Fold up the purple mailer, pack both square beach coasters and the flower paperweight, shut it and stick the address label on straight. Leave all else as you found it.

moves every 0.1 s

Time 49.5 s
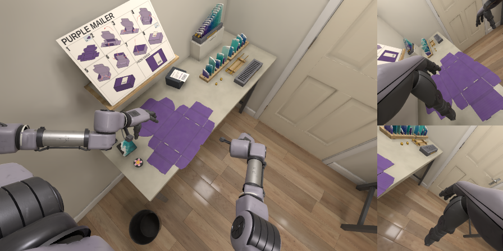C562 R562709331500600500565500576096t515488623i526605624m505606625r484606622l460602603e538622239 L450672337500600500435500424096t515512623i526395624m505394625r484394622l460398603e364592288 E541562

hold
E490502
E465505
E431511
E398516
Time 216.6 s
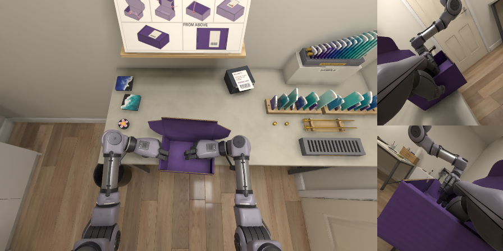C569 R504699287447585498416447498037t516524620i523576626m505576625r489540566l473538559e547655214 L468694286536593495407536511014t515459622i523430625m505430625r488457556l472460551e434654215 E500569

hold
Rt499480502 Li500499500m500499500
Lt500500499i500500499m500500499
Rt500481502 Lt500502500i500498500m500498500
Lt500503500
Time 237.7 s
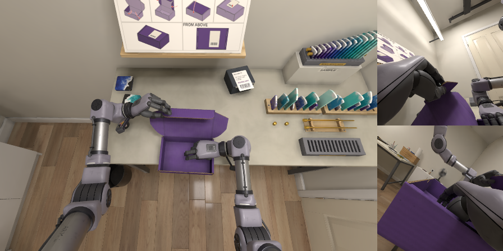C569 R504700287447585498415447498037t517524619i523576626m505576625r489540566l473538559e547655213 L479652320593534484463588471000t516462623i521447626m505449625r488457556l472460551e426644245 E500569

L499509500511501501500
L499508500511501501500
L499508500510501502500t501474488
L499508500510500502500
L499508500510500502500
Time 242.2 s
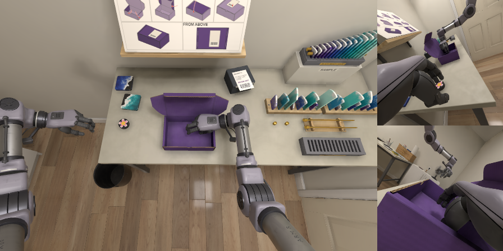C569 R506695316447585498415447498054t513508622i523576626m505576625r489540566l473538559e550646244 L390676310531595493408527471036t515479624i523428625m505428625r489460566l473462559e386624238 E500569

R500494500t503504502 L492505500
Rt502509502
Rt501510502
hold
hold
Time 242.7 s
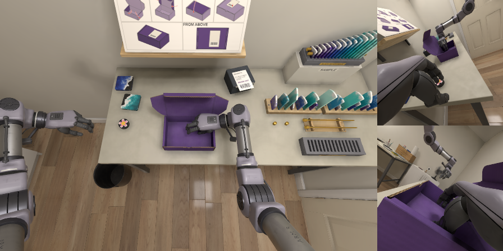C569 R506695316447585498415447498045t515516624i523576626m505576625r489540566l473538559e550646244 L389676310529595493408526471036t515479624i523428625m505428625r489460566l473462559e385624238 E500569

R500500501
R500500501
hold
hold
R499500500
hold
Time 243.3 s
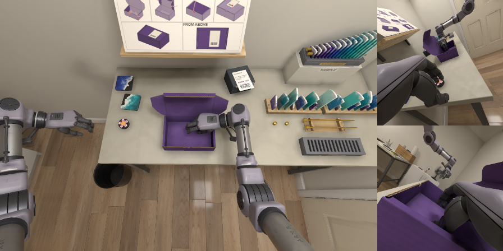C569 R506694316447585498415447498044t515517624i523576626m505576625r489540566l473538559e550646244 L389676310529595493408526471036t515479624i523428625m505428625r489460566l473462559e386624238 E500569

R500489500 L492505499501500504500
R500470500 L478514497503500511500
R502458500499501501500 L467520496504500516500
R506457499497502502500 L465521496504500517500
R514465497494504504500 L470518497503500515500
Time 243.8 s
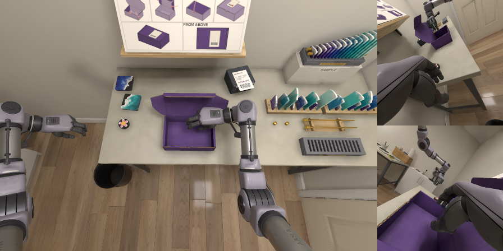C569 R507678316445584497416445501044t515517624i523576626m505576625r489540566l473538559e551648241 L375684309508600498404507471036t515479624i523428625m505428625r489460566l473462559e385624237 E500569

R521478495491507507500 L480513498502500510500
R527487494489509509500 L489508498502500506500
R530491493488510510500 L496504499501500503500
R531491492488511511500
R531492492487511511500
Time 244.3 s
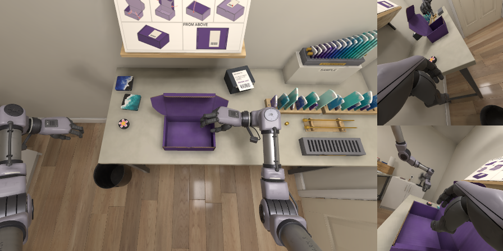C569 R521670312432573492428435526044t515517624i523576626m505576625r489540566l473538559e567650234 L371687308500600500404500472036t515479624i523428625m505428625r489460566l473462559e385625236 E500569

R530492493487511511500
R528493494487511511500
R526494496487511511500
R523495499487511510500
R520496502488510510500
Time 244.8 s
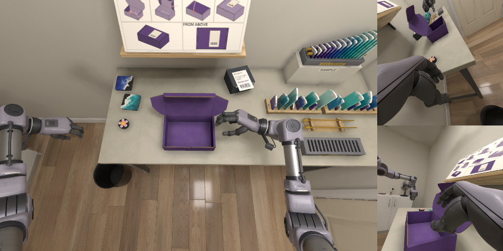C569 R534666310418557492448433553044t515517624i523576626m505576625r489540566l473538559e584648224 L371687308500600500404500472036t515479624i523428625m505428625r489460566l473462559e385625236 E500569

R517496504488510510500
R516497504487511510500
R516497504487511510500
R517496504488511510500
R518496505488511510500
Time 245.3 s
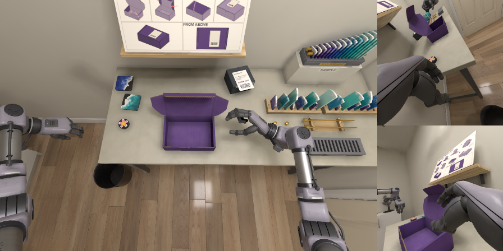C569 R543663313408539498473441576044t515517624i523576626m505576625r489540566l473538559e592646219 L371687308500600500404500472036t515479624i523428625m505428625r489460566l473462559e385625236 E500569

R519495505488510510500
R521495505488510510500
R522495506488511510500
R522495506488511510500
R521495505488511510500
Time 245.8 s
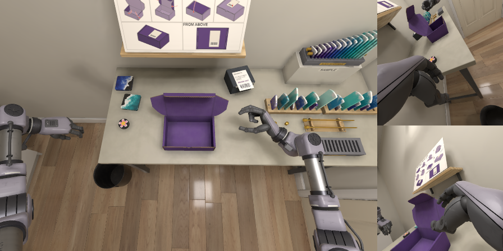C569 R553660316403523509498456590044t515517624i523576626m505576625r489540566l473538559e599642213 L371687308500600500404500472036t515479624i523428625m505428625r489460566l473462559e385625236 E500569

R520496504488510510500
R518496503488511511500
R515496503488511511500
R513497503488511510500
R513497503487510510500
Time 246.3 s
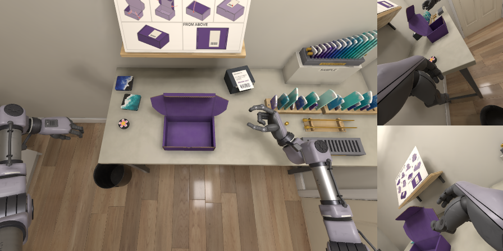C569 R562657319403508524522479595044t515517624i523576626m505576625r489540566l473538559e605639207 L371687308500600500404500472036t515479624i523428625m505428625r489460566l473462559e385625236 E500569

R513496502488510510500
R512496502489510509500
R510497502490509508500
R507498502493506506500
R504499501496504503500
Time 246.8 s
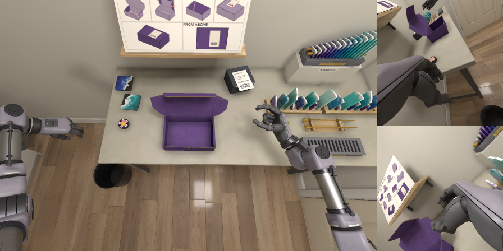C569 R568656320407500537537500593044t515517624i523576626m505576625r489540566l473538559e609636201 L371687308500600500404500472036t515479624i523428625m505428625r489460566l473462559e385625236 E500569

hold
hold
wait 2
Lt499506501i501490500m500496500r500500501
Lt499525500i502475498m500480499r500497516l500501507
Lt500542494i505452487m500462494r498473542l499493530
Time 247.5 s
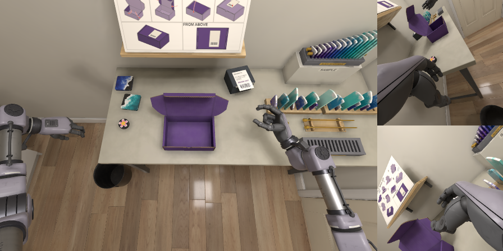C569 R568655320407500538538500593044t515517624i523576626m505576625r489540566l473538559e609636201 L371687308500600500404500472065t514493626i524411624m505416625r489460575l473463563e385625236 E500569

Lt501549483i505454482m500450484r494429543l492457545
Li503469485m500458481r493413519l483416518
Lt500520487i502484489r494439498l484424496
Lr497469488
Lr499488493l497488489
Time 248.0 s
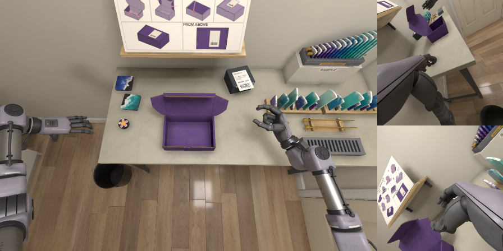C569 R568655320407500538538500593044t515517624i523576626m505576625r489540566l473538559e609636201 L371687308500600500404500472096t515537608i529369605m505367606r482372605l456380588e385625236 E500569

Lt500502497l499495494
Ll499496495
B501500493
B504501480
B508503462
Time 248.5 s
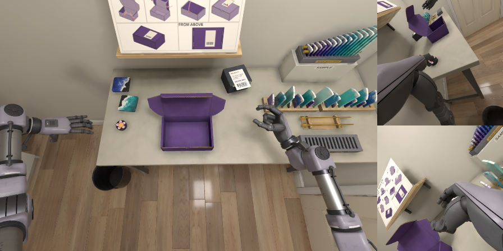C569 R569656319408500539539500592044t515517624i523576626m505576625r489540566l473538559e609636201 L372687310500600500404500473096t515538607i529368605m505367605r481367601l455375582e385625236 E500569

Ll500499499 B511504447
B513504437
B514503431
B514503429
B513504432
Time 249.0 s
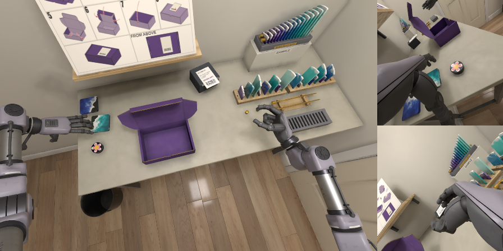C569 R573650316408501540540500592044t515517624i523576626m505576625r489540566l473538559e611631198 L376682309500600500403500474096t515538607i529368605m505367605r481367601l455375581e387620233 E500569

B512504441
R499501499500500501500 B510503453
R500500500 B506502469
B502501485
hold
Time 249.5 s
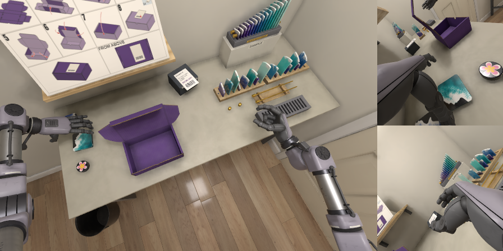C569 R567654323407500538538500593044t515517624i523576626m505576625r489540566l473538559e608635203 L370686311500600500404500471096t515538607i529368605m505367605r481367601l455375581e384623238 E500569

hold
hold
hold
hold
Lt500499500i500501501m500501501r500502502l500502502
L501500500t500496503i499505505m500505505r501505505l501504506
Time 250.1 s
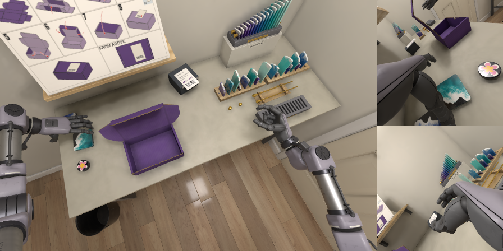C569 R567654323407500538538500593044t515517624i523576626m505576625r489540566l473538559e608635204 L370685311500600500404500471096t515537607i529368605m505367606r481368602l455376583e384623238 E500569

L501500501t500493505i499508507m500508507r501508508l502507508
L501500501t500492508i499510509m500510509r501510509l502508509
L501499501500501500500t500489508i499511509m500511509r501511509l502509509
Lt500489507i499511509m500511509r501511508l502509508
Lt500490505i499509506m500509506r501508506
